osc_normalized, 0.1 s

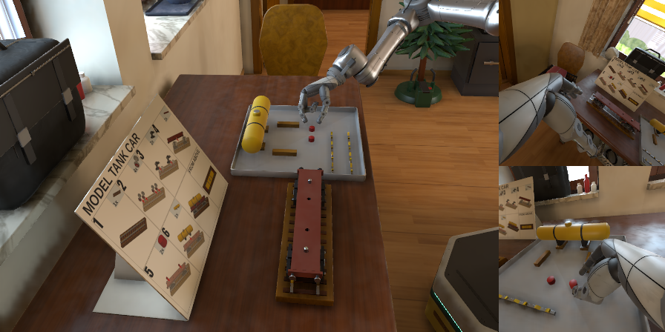R 644 -383 33, 27 63 -73, 93 -38 2, 14, tips 15 29 134, 16 72 135, 7 47 80, -11 43 71. L 532 349 291, 31 -76 -57, -88 -45 12, 104, tips 9 10 133, 25 -112 135, 6 -113 135, -11 -113 131. Base. Camera 1066 740 707, -15 -80 -58, -97 22 -5

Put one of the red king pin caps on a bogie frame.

[0.013, 0.022, -0.025, 0.000, 0.000, 0.000, 0.73, 0.000, 0.000, 0.000, 0.000, 0.000, 0.000, 0.000, 0.000, 0.000, 0.000, 0.000, 0.000, 0.000, 0.000, 0.000, 0.000, 0.000, 0.000, -1.00, 0.000, 0.000, 0.000, 0.000, 0.000, 0.000, 0.000, 0.000, 0.000, 0.000, 0.000, 0.000, 0.000, 0.000, 0.000]
